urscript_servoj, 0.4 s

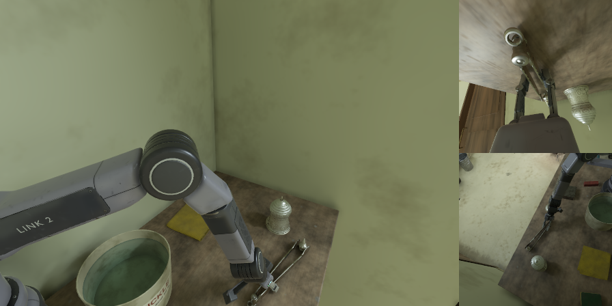R joints 44 68 92 114 16 -141, 431 -351 902, 48 -12 -87, 26 97 1, 25. Camera 58 -452 1478, 77 47 -44, 52 -85 0
servoj([0.7717, 1.1844, 1.6105, 1.9943, 0.2743, -2.4567])
rq_move(187)

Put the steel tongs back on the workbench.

servoj([0.8250, 1.1436, 1.7822, 2.2623, 0.3581, -2.7923])
rq_move(215)
